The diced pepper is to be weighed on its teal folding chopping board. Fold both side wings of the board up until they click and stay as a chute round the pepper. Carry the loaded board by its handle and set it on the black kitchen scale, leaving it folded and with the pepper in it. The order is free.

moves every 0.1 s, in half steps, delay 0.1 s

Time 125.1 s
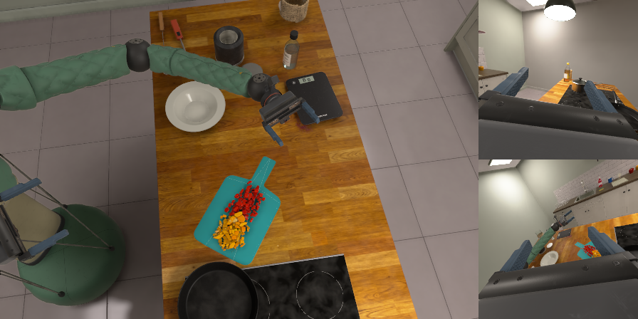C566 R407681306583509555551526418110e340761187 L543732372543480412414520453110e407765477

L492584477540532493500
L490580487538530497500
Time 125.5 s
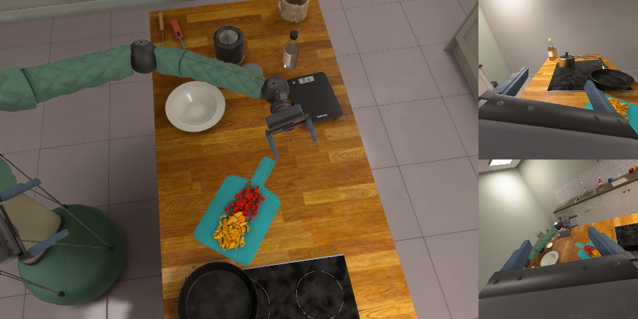C566 R407681306583509555551526418110e340761187 L542750368521505402407533482110e413761471

L485568515538528503500
L484564524535526504500
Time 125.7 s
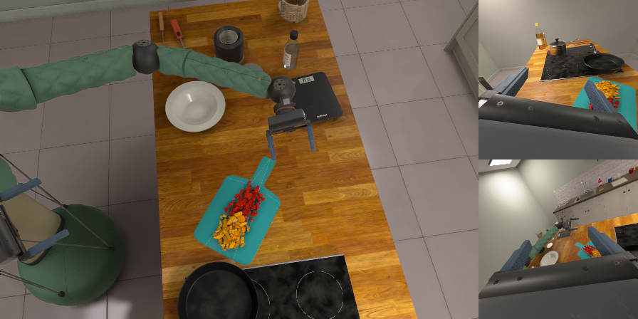C566 R407681306583509555551526418110e340761187 L541759369510518402406534497110e416758468

L483558530534526506500
L483552536534524508500
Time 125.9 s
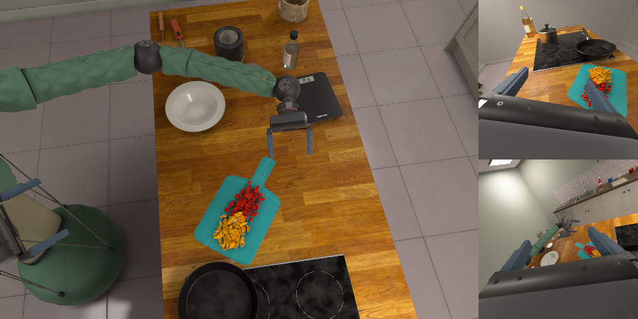C566 R407681306583509555551526418110e340761187 L540766372500531405406532510110e418755466

L481542540532522507500
L481538544529520508500
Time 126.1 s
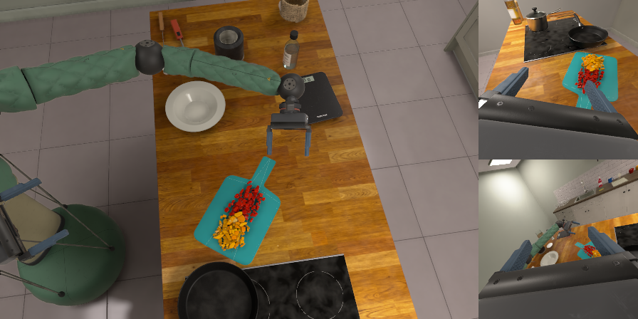C566 R407681306583509555551526418110e340761187 L538771376491542410406527522110e420753464

L482528542527516509500
L485522541527514509500
